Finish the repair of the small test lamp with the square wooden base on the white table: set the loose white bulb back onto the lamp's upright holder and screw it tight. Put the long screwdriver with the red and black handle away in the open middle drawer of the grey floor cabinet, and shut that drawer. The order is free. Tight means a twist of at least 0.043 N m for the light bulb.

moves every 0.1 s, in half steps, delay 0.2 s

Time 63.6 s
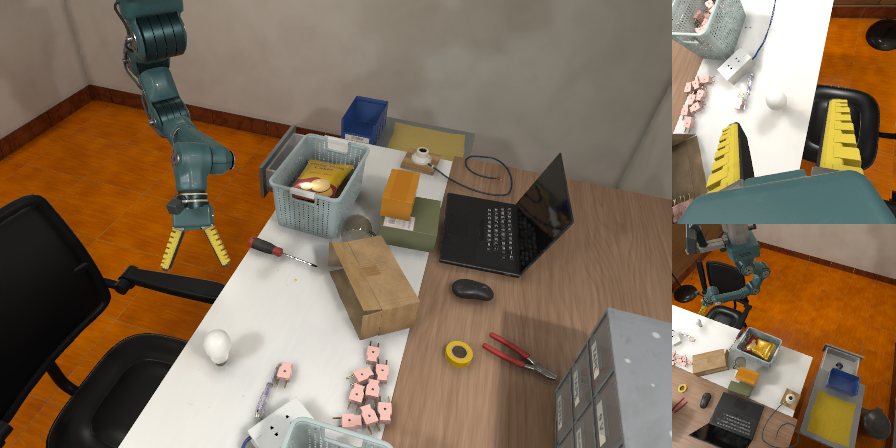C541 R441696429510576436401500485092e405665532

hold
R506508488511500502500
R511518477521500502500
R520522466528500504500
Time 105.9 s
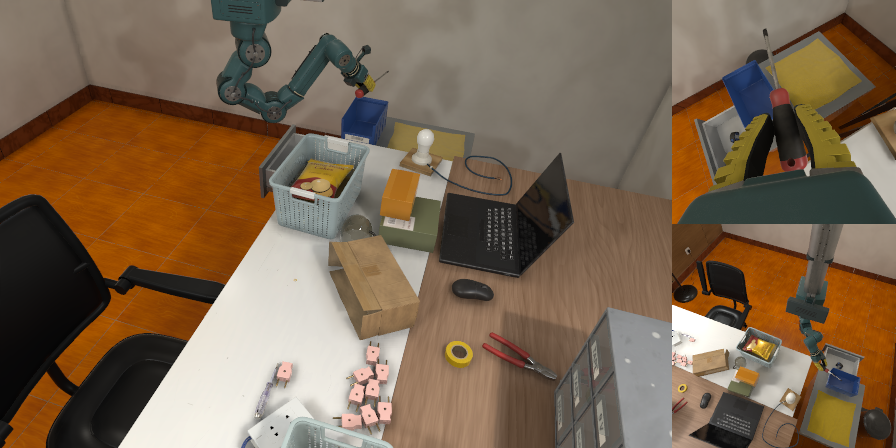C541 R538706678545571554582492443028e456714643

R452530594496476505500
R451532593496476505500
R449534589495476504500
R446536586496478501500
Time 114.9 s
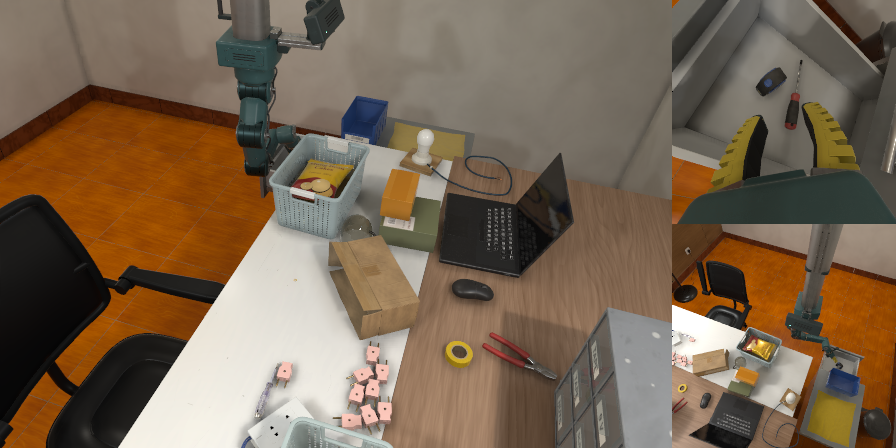C541 R475820729525580554577450539049e443764626

R434484494488476474460
R429490495488476474500
R426496494487476475500
R425500495484478475500
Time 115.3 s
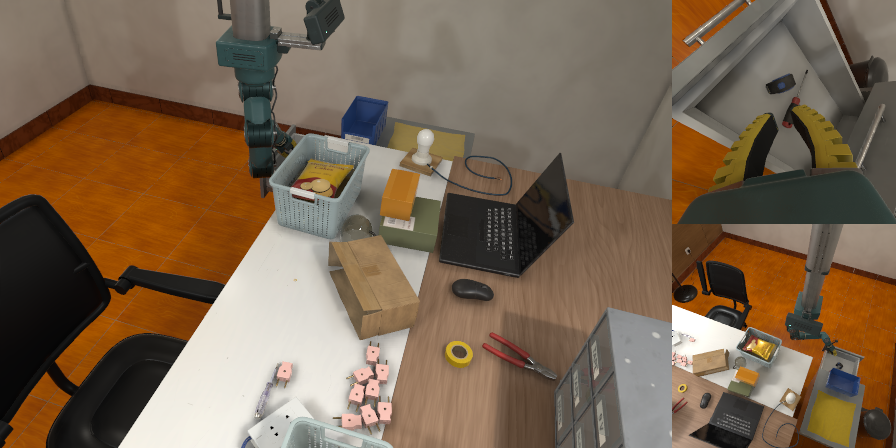C541 R462814728532579553557440556015e447763624

R422500498484478475500
R422502498484476475500
R422502495482476476500
R422502495481478477500
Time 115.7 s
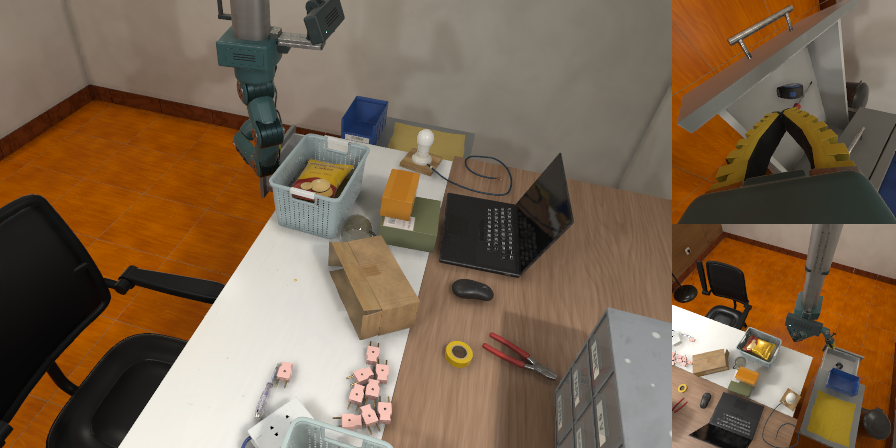C541 R446814727539577551533437570000e450763629

R424504498481478477500
R429510497482478479500
R436524497483482480500
R446544497485486483500
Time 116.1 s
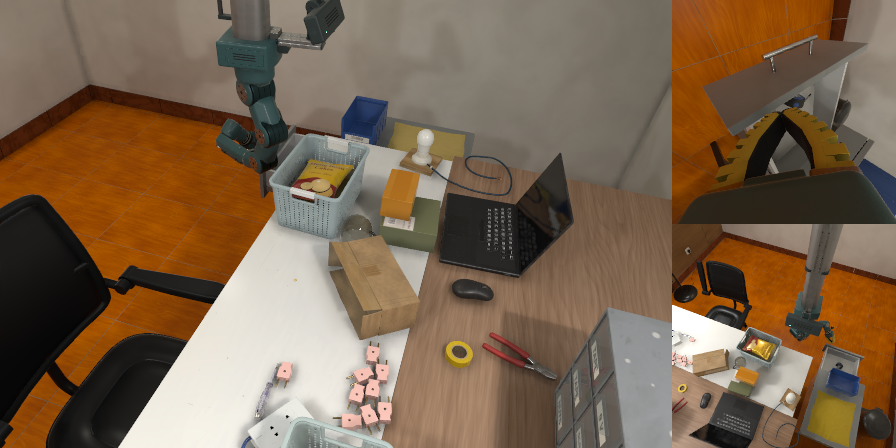C541 R429814726545575548509443582000e445765637

R458572501491490491500
R477590502
R500584497
R520562493
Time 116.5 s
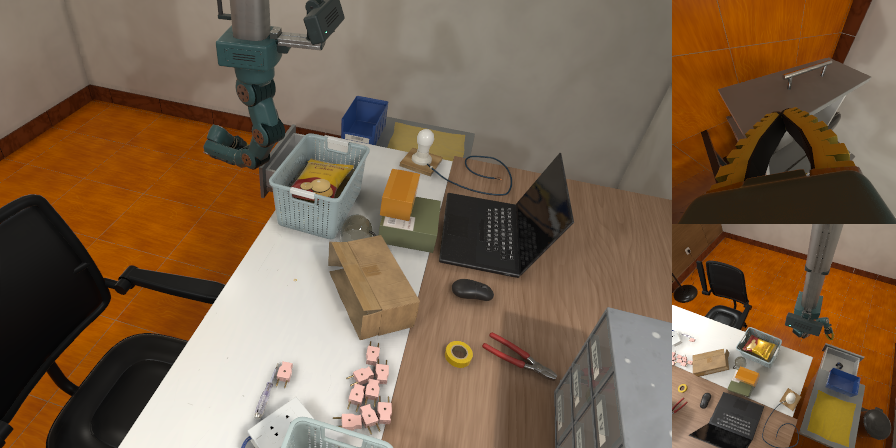C541 R417823725549574546493451587000e437766645

R535534490
R541512488
R526502491
R509500496
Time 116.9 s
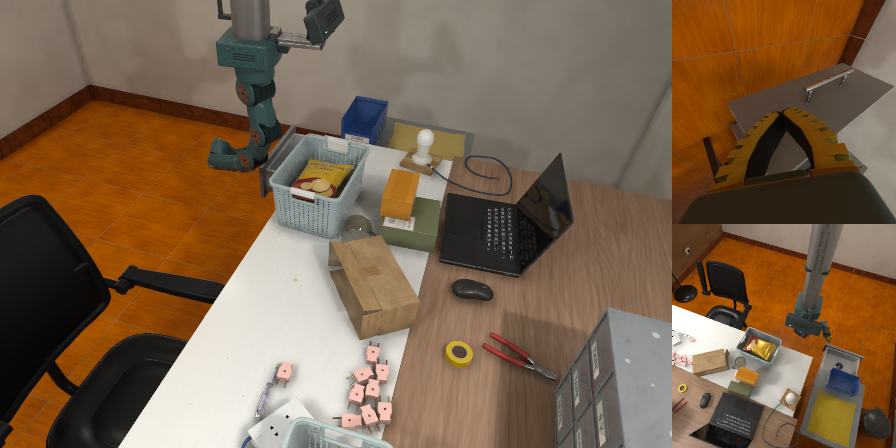C541 R420837724549574546493451587000e437768645

hold
hold
R521500495
R539500489
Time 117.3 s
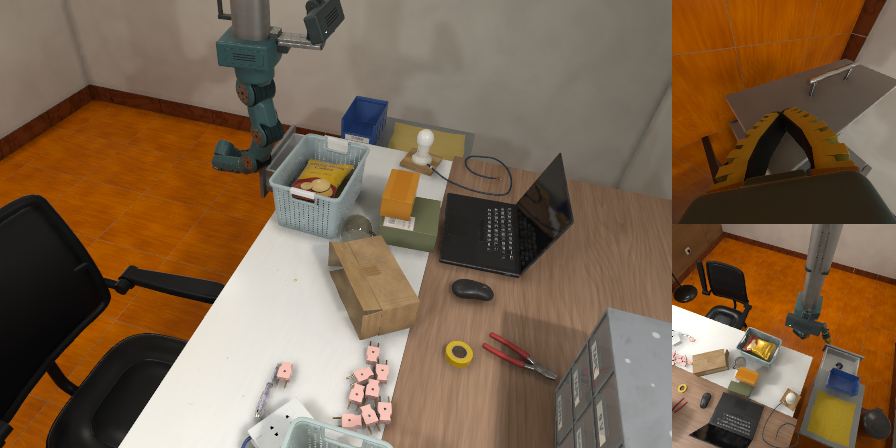C541 R424837723548575546493451587000e439768643

R547502486
R553502484499504498500
R571502478498512497500
R587502474499520496500
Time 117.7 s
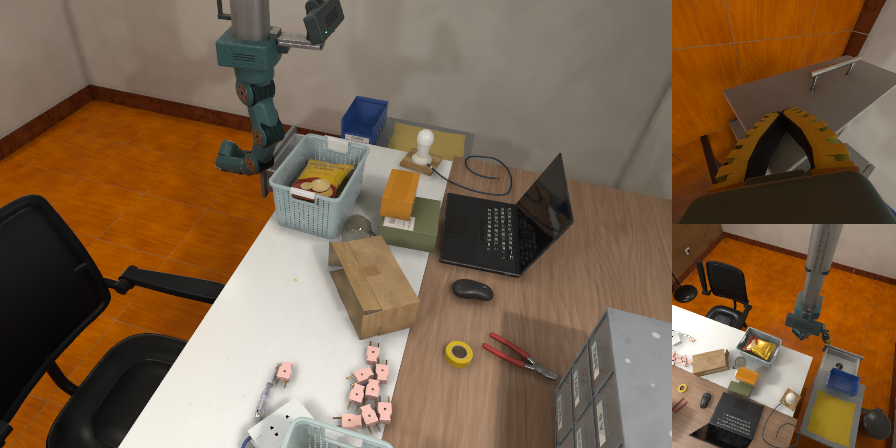C541 R429837722548575546493451587000e443768640

R598502468499524496500
R601502466499528496500
R603502465501528494500
R602502463501528494500
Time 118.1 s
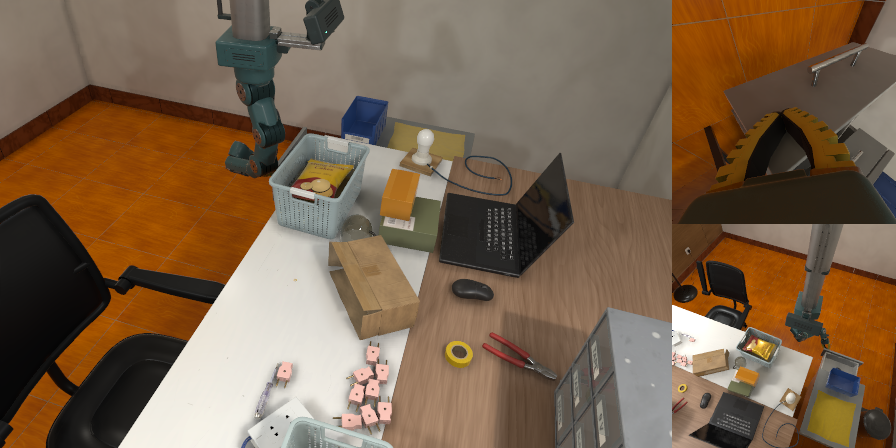C541 R445837717554575540503451587000e448767634

R602502463501528494500
R602502463501528492500
R601502461501528492500
R601500461501528492500
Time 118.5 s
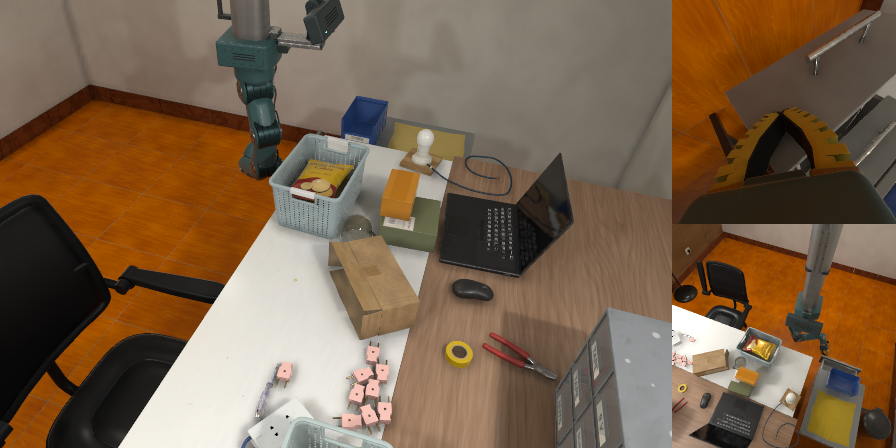C541 R465837711562573529520450584000e448767629

R601500461501528492500
R596500465501526492500
R581500468501518492500
R566500475501510494500
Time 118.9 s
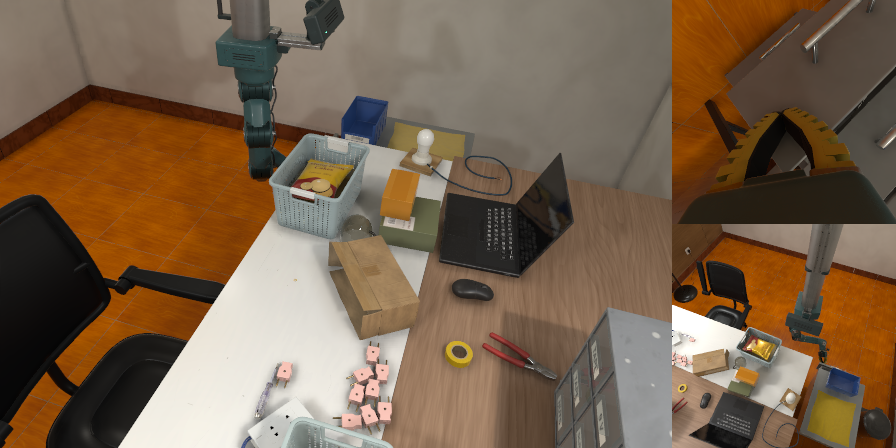C541 R486837705570570516534448578000e445767628

R555500480
R550500481
R543500484
R535500487
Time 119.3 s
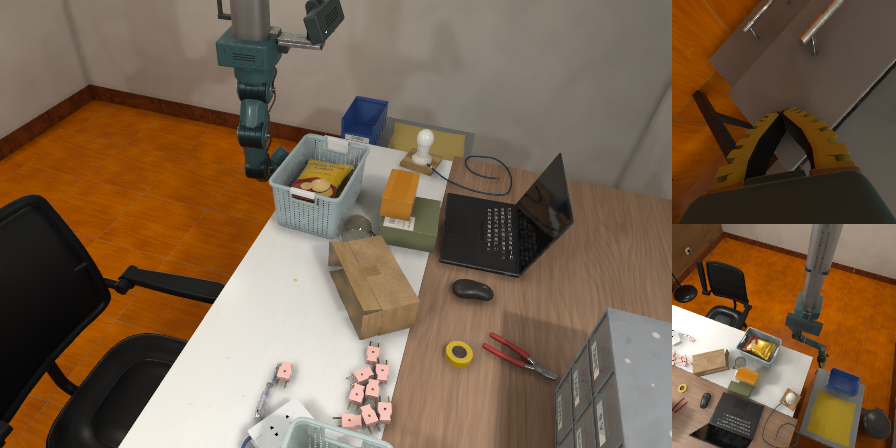C541 R500837700573568511539446575000e442768629

R530500490
R527500490
R520500493
hold
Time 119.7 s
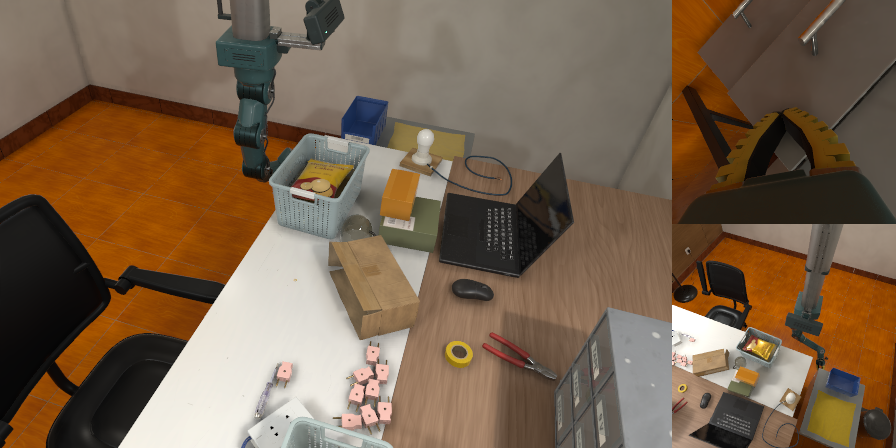C541 R508837697573567511539446575000e440768629

hold
hold
R500500500
hold
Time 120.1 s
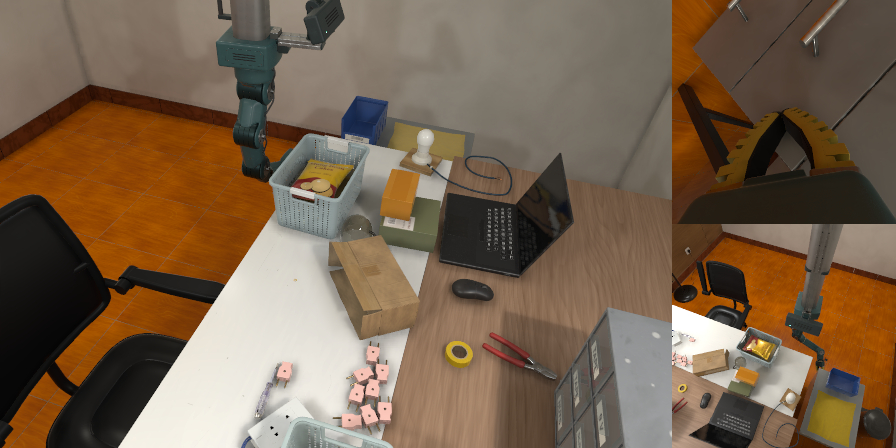C541 R510837696573567511539446575000e440768630

R486496505
R462486513
R440476519500500500540
R426468521500500500540
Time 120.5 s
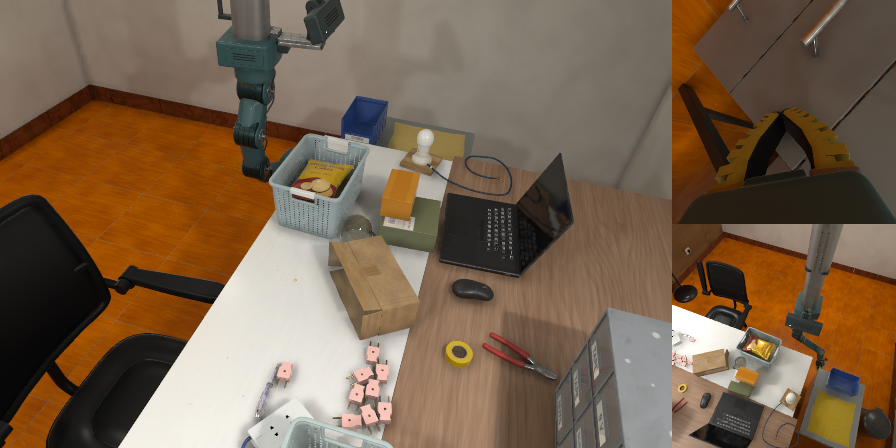C541 R509837697574567510539446575000e440768629

R420464523500500500540
R422464522498500501540
R436468521500500503536
R456478515
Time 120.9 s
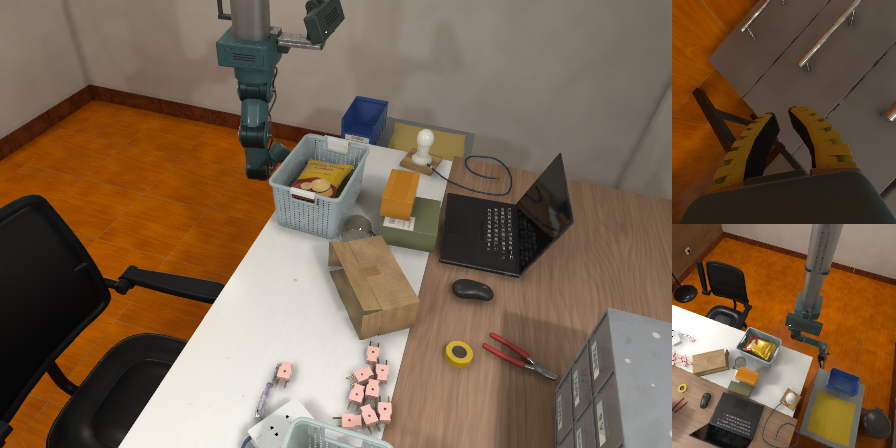C541 R494830701574566511538445575024e444767626

R478488506
R491496501
hold
hold
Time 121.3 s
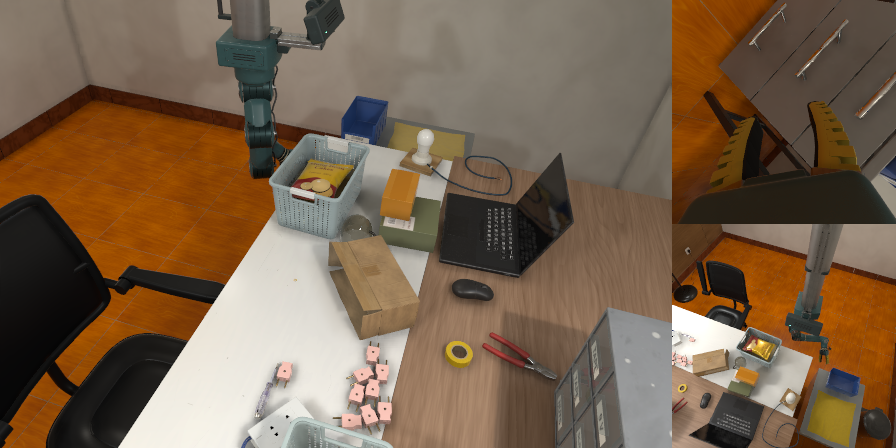C541 R484825704573567511538446575061e446766627

hold
Re499494506
hold
hold
hold
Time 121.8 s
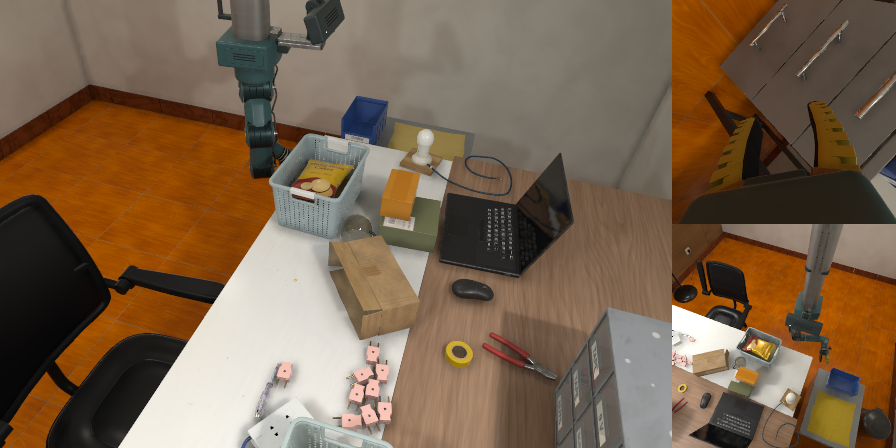C541 R484825704573567511539446575061e446766628

hold
hold
hold
hold
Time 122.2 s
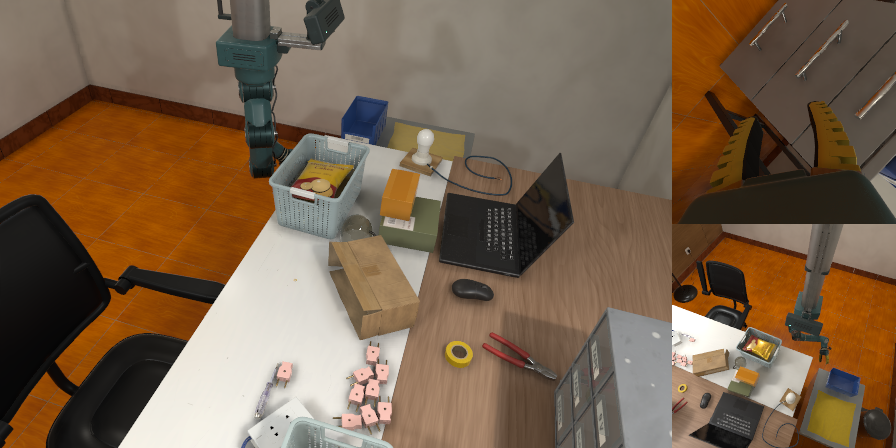C541 R484825704573567511539446575061e446766628

hold
hold
hold
hold
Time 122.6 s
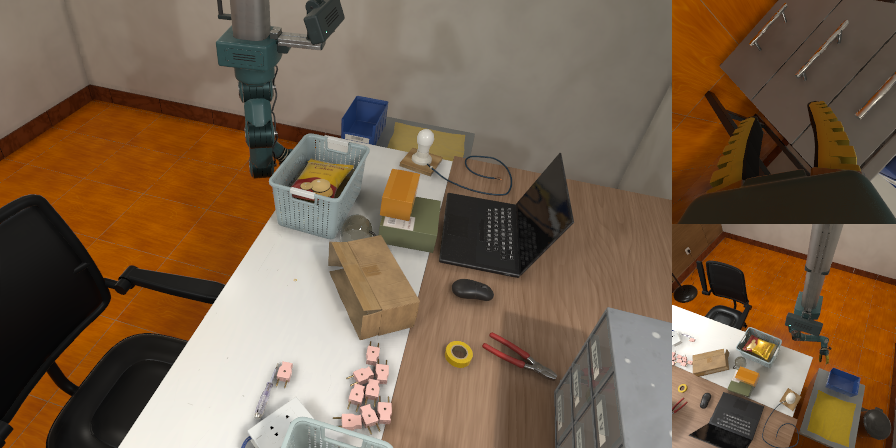C541 R484825704573567511539446575061e446766628

done
